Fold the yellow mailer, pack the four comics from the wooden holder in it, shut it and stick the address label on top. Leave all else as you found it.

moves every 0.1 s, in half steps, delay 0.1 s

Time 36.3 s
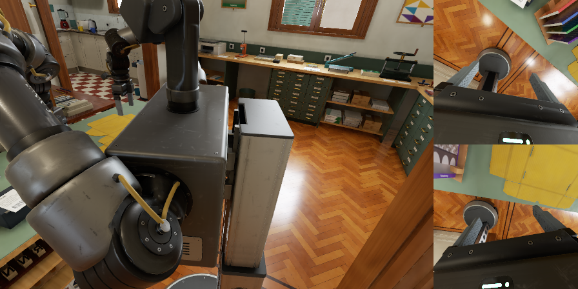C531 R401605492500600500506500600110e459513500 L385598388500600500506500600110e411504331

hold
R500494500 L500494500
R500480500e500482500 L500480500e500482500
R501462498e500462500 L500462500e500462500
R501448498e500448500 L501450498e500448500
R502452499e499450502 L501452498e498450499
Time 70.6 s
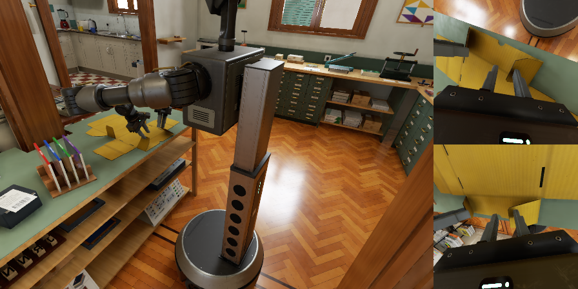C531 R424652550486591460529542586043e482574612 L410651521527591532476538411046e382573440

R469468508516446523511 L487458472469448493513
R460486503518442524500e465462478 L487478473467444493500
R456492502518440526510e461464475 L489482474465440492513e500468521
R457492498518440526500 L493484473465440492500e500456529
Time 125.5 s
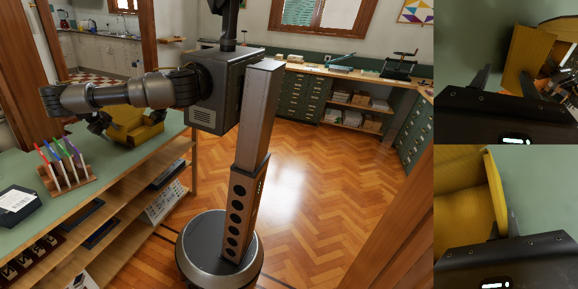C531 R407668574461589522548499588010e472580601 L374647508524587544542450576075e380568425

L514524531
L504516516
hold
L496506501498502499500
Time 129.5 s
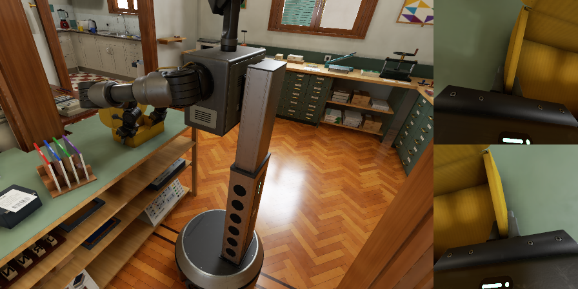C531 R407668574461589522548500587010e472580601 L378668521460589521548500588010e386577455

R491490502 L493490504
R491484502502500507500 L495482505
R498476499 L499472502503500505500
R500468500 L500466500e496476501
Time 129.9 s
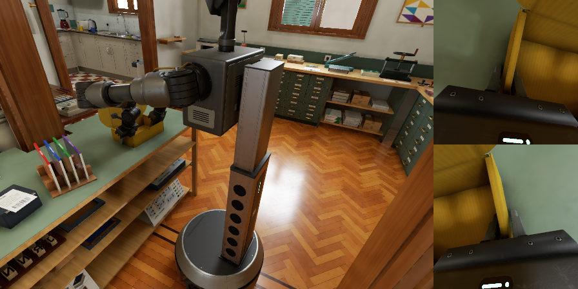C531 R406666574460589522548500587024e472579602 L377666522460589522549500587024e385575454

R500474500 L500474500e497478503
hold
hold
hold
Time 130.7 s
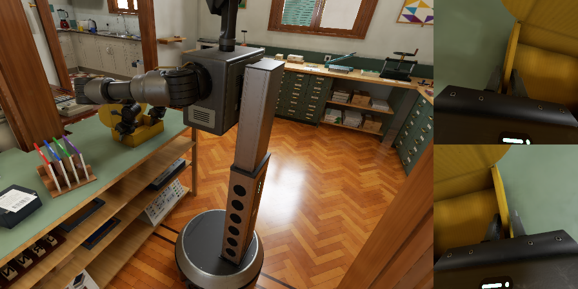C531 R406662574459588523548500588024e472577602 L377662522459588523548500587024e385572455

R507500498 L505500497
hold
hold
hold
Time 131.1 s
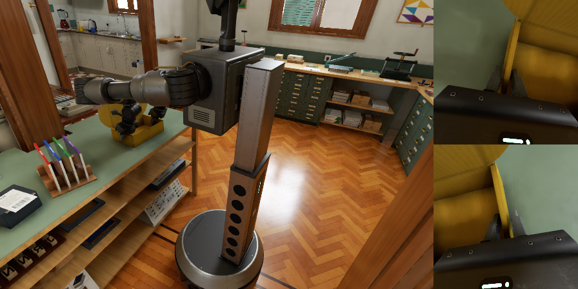C531 R407662574459588523548500588024e472577602 L378661522459588523548500587024e385572454

hold
R500494500e498490499 L500494500e500494500
R500480500e498476499 L500480500e500480500
R500460500e498458499 L500462500e500462500
R500446500e500448500 L501446498e500450500
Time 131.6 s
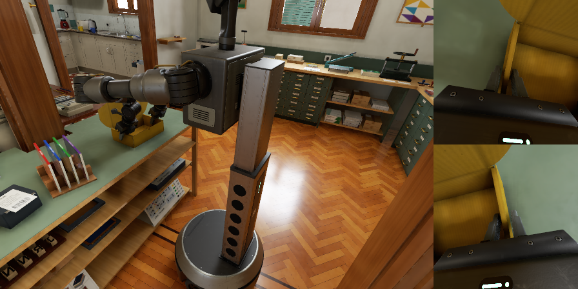C531 R407658574459588523548500587024e472573602 L378658522459588523549500587024e385569454

R500438500e499442502 L501438498e498444499
R500444500e500448500 L500444500e498448499
R500450500e500452500 L500450500e500452500
R502456501e500454500 L502456501e502454501
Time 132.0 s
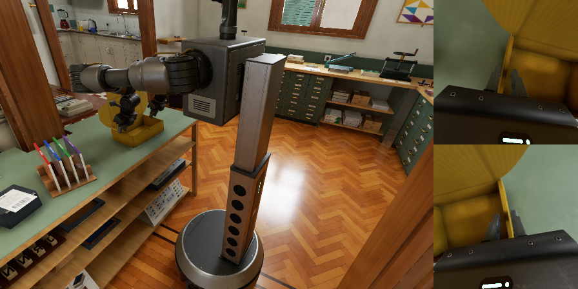C531 R407647574459588523548500588024e472563603 L378647521459588523548500587024e385559454

R500460500e501456498 L502460501e502456501
R502472501e501466498 L502472501e501466502
hold
hold
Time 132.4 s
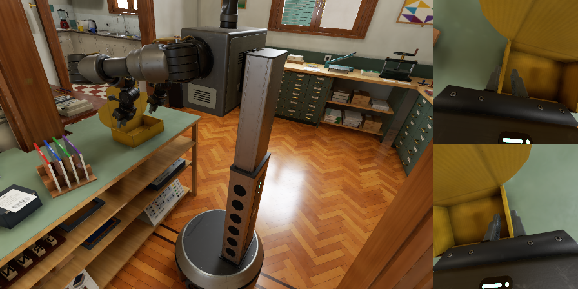C531 R407642574459588523548500588024e472556602 L378642522459588523548500587024e385552455

hold
R498498499
hold
R502496501500498500507 L500496494500500500505
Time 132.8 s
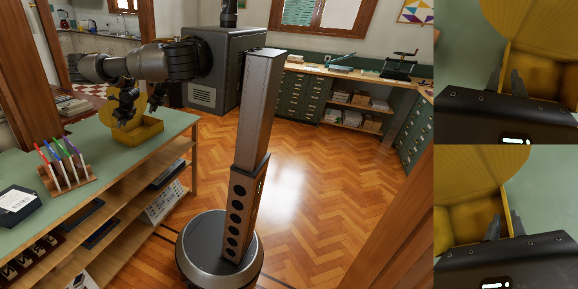C531 R407642574459588523548500588024e472556602 L378642522459588523548500587024e385552455

R509490513501478496500 L493482465497504497500
R517480528502454492514 L486462430494506492510
R527472539503436488500 L483448404492510490500
R531468540503432488506 L485444396493510488504e474444393
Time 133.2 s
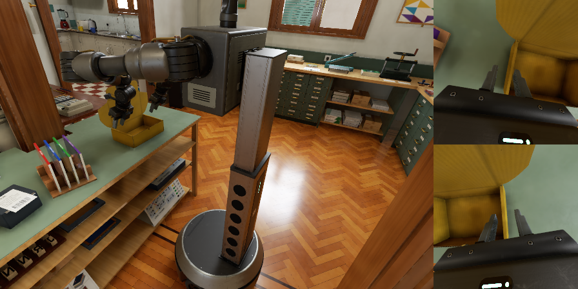C531 R409639578459590514526497596038e478552609 L376636511463590522551501586034e381548444

R531468540503432488500 L485444396492510490500
R528468541503430488507e550452543 L481442397491510489505
R528470541504430487500 L481448397491510489500
R530470542504430487506 L479450395491510487500
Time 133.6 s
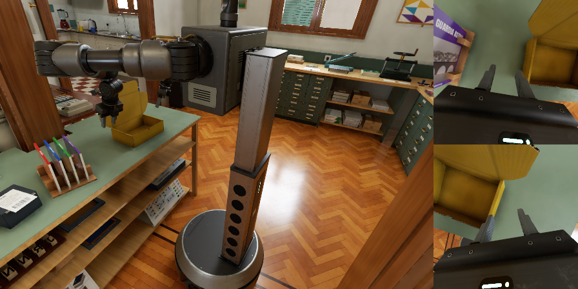C531 R415633586463593498482494598051e488544618 L373626492470594519557501582043e379538424

R532470542504432487500 L474460393491510487500
R532470542503432488507 L467470393491510487500
R532470542503432488500 L460484391491510489500e519482401
R531470544503432488506 L455496392492510490500e523484411
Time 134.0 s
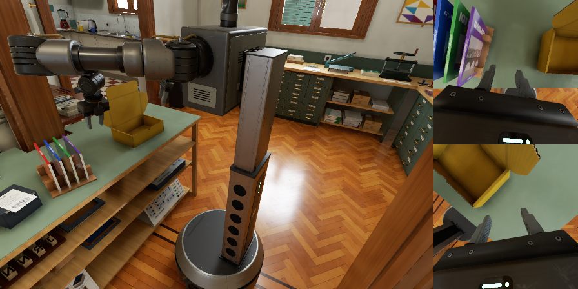C531 R421628593474596486441495581064e492537621 L367620472479596516563501578043e381533404

R533470545504430487500e493450496 L451500391492510490500e525490418
R532470542504434487500 L454502396492510490500
R521476531503454490500 L466498420494508492500
R511490513501478496500 L482502452495504495500
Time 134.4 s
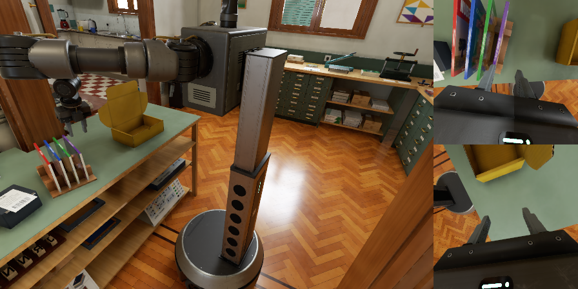C531 R426622601488597480414500551070e491529620 L359620453486598513567500574043e386532390

L494500484
R501502502 L499500498498500499500
L499500502
hold
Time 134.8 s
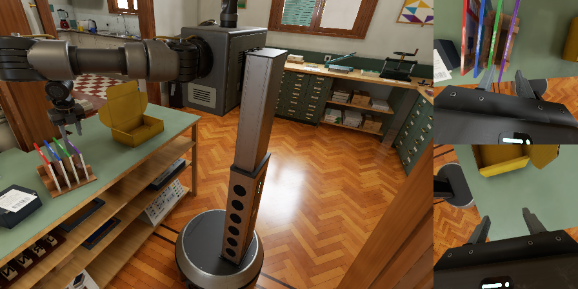C531 R427622602489597480413500549070e491528620 L358620451487598512568500573043e386532389

hold
hold
L488516507510500509495
L477532516517502519489
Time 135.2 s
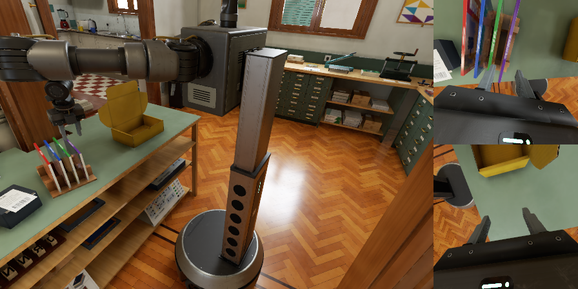C531 R426622601489597480413500549070e491528620 L357620452486598513568500573043e386532389

L468544518524502525500
L468544518522502525493
L473546513519500520500
L477548514513500514500
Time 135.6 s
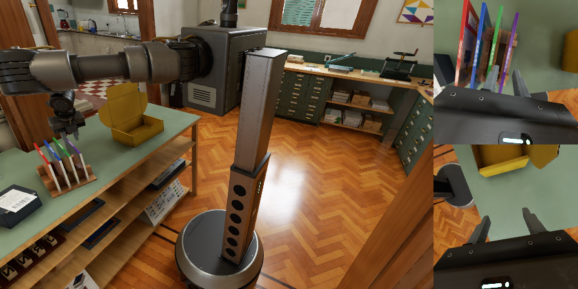C531 R426622601489597480413500549070e491528620 L352629455472592526569500573030e389540383

L484550514
L486548515503500503500e493520519
L491534510e494510515
L497516503e498508506
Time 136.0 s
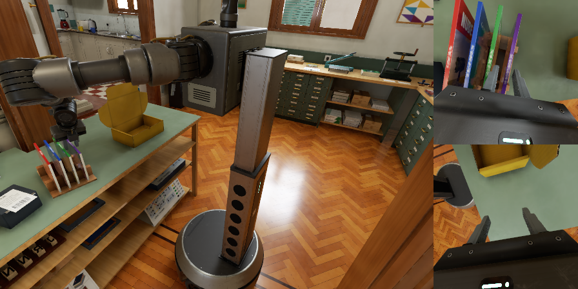C531 R426622602489597480413500549070e491528620 L349637457469591529569500573030e388544385

Le501502498
L502498499500500500470
hold
hold
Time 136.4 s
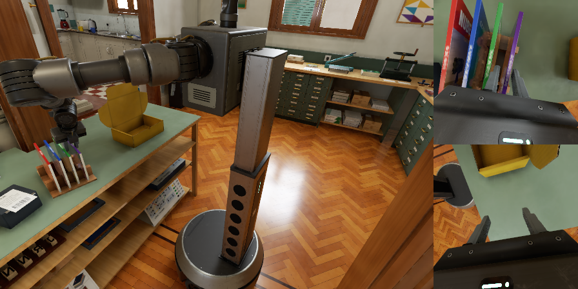C531 R426622601489597480413500549070e491528620 L349638457469591529569500573012e388544386

hold
hold
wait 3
L502456501499502502500
L505412505499504504500
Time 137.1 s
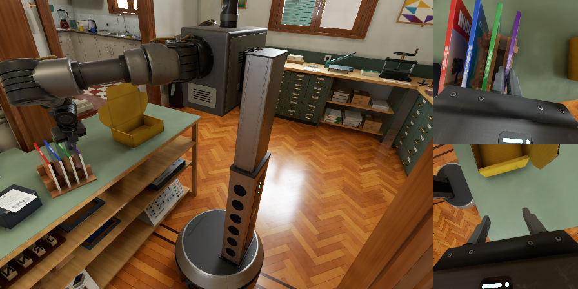C531 R426622601489597480413500549070e491529620 L349638457470591529569500573008e388544385

L514384518499512510500
L530398533498522516500
L550428553497532524500
L563460571496538530500e485488523
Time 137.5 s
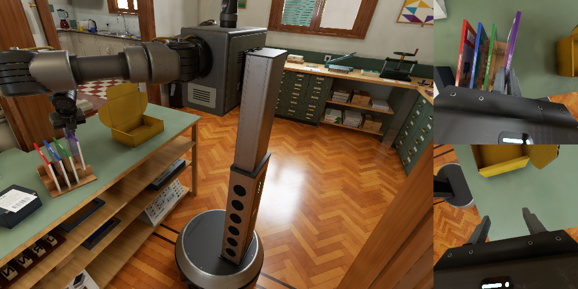C531 R427622601489597480413500549070e491528620 L352619461466589531575506566008e389536383

L577492583495542532500e481504545
L583508589495544532500e476516558
L587518591495544532500e476530570
L587518591495542532500e474534580
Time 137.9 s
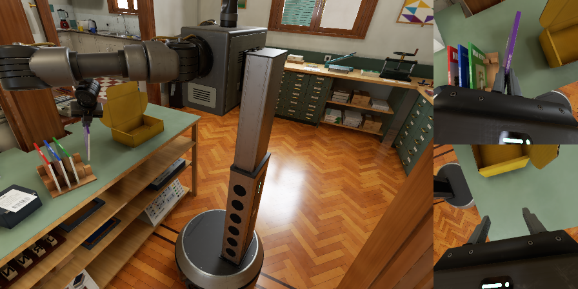C531 R426622601489597480413500549070e491528620 L366617476458582539587524543008e385539393

L583516596496542530500e477540589
L577514602496542530500e480544596
L570514607495544532500e485544598
L565512611495544532500
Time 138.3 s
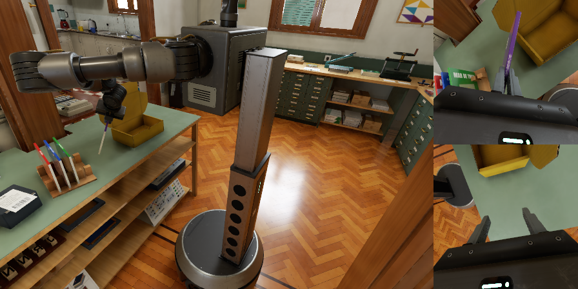C531 R426622601489597480413500549070e491528620 L381621494454574548588543518008e381546411

L560510614495542532500
L560508614497542532500
L560510614497542532500e511548582
L560510614495544532500e511534586
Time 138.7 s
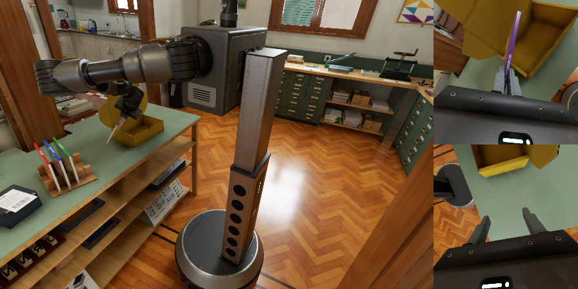C531 R426622602489597480413500549070e491528620 L392623516454566559579561493008e381556427

L559508616495544532500e513518597
L557508609496540530500e517512596
L543504578498528522500e513502572
L525500544501518513500
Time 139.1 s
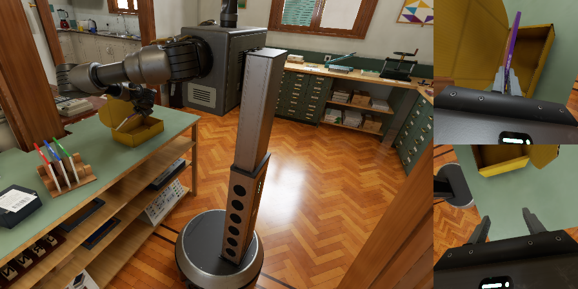C531 R426622602489597480413500549070e491528620 L403625537459560569561574472008e384559445

L506498514
L499498502
hold
hold
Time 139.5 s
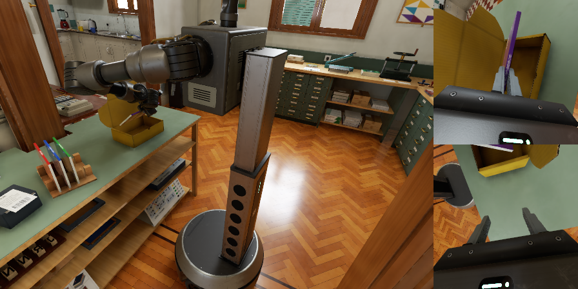C531 R426622601489597480413500549070e491528620 L405625540460558571556576469008e384558447

L499498502499500502500
hold
hold
hold
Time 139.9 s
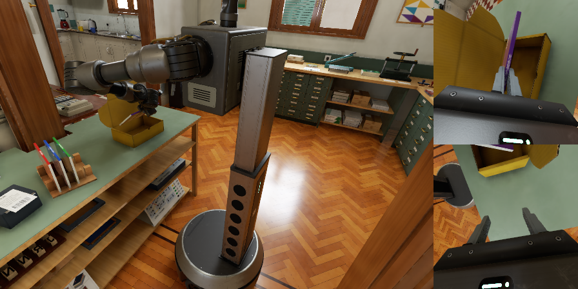C531 R426622602489597480413500549070e491528620 L405625540460558571556577469008e384558447

hold
hold
hold
hold
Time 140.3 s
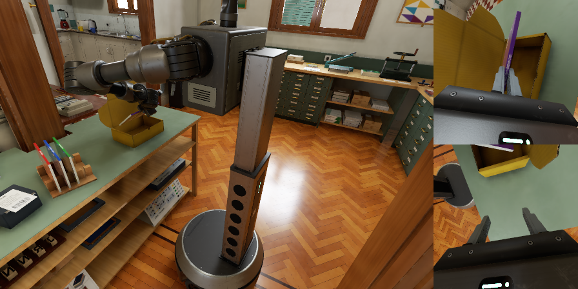C531 R426622601489597480413500549070e491528620 L405625540460558571556577469008e384558447

L493530504503500503500
L481564509504500507500
L473586513506500510500e525570509
L472584513508500510500e530588496
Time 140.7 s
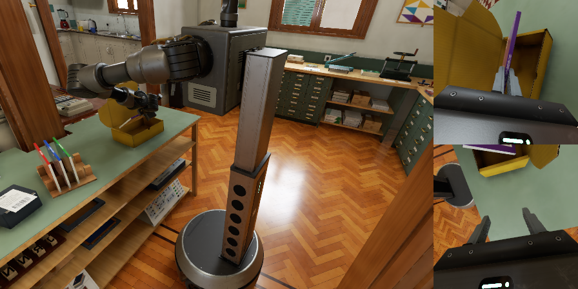C531 R426622601489597480413500549070e491528620 L402635542458556572553579470008e386564449

L478576511506500508500e532588488
L483564508504500507500e532574490
L488550505
L491542504499498502521
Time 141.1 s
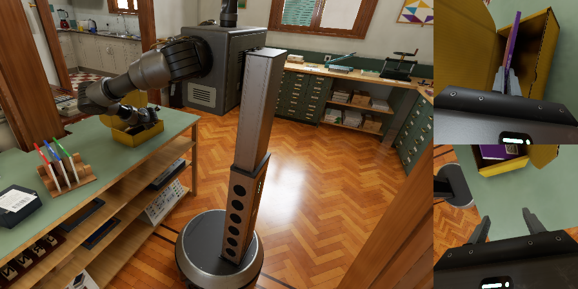C531 R426622601489597480413500549070e491528620 L399647544456552573550582472008e392578447

L495526503
L498512501500500500500
hold
L501500498501500498503
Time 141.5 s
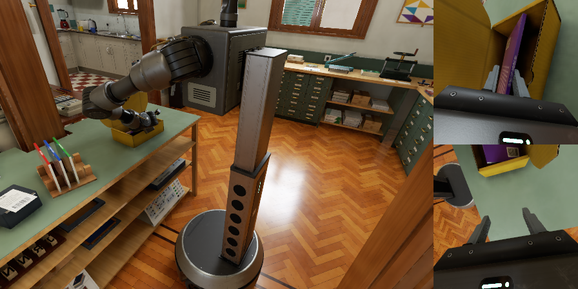C531 R426622602489597480413500549070e491528620 L398651544456552573550582472029e393580447

L500504500493500488500
L502508501488500476500
L502508499482500468500
L508510494480500466500
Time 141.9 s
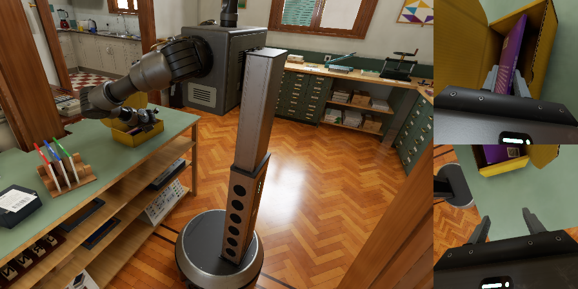C531 R426622601489597480413500549070e491528620 L398652544463561570560573467032e392579445

L508508494480500467500
L508510494480500467500
L507510496480500466500e493478519
L507510496480500466500
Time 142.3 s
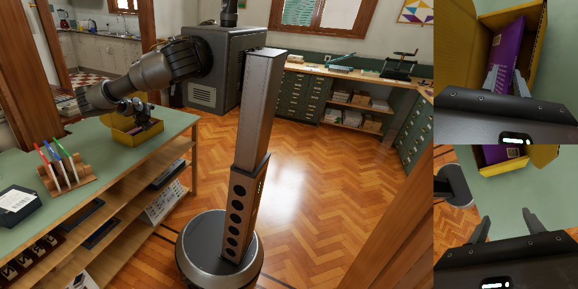C531 R426622601489597480413500549070e491528620 L400654543478576561574554460032e391576445

L507510496480500466500
L508512494480500466500
L508514494480500466500
L507512496482500468500
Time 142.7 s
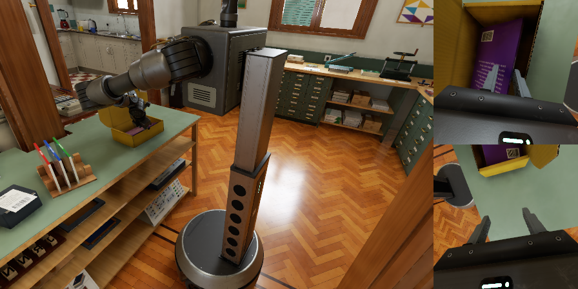C531 R426622601489597480413500549070e491528620 L401656542496586551583532454032e390573450

L505508497487500478500
hold
L501500498
L501500498
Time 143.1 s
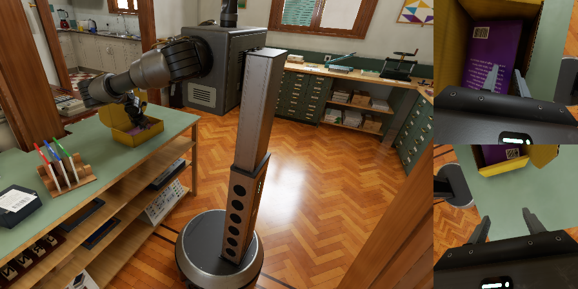C531 R426622602489597480413500549070e491528620 L402657542504588546586521453032e391573452

hold
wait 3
L501502498
hold
hold
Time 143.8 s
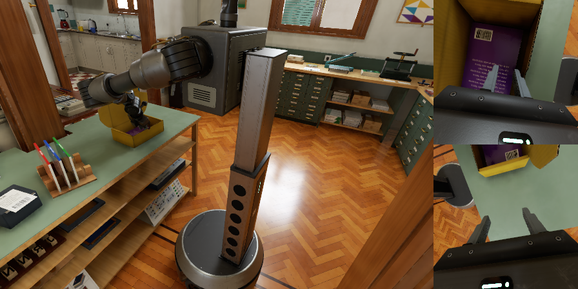C531 R426622601489597480413500549070e491528620 L402658542504588547586521453032e391573452

L507456496497488497500
L511414489495474495500e480454497
L506388479493464494500
L494402461493462494503
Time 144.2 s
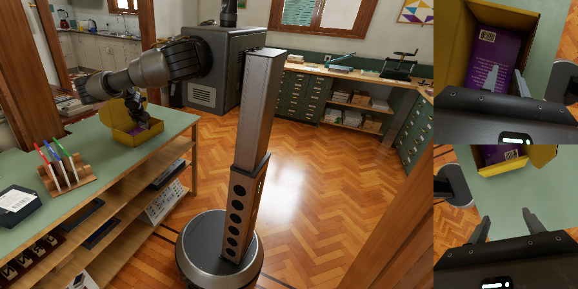C531 R426622601489597480413500549070e491528620 L403646540501590545592517464032e388566451

L473424439493462494500
L455446417494464492505
L440460400492464492500
L436464395492464492500e477462417
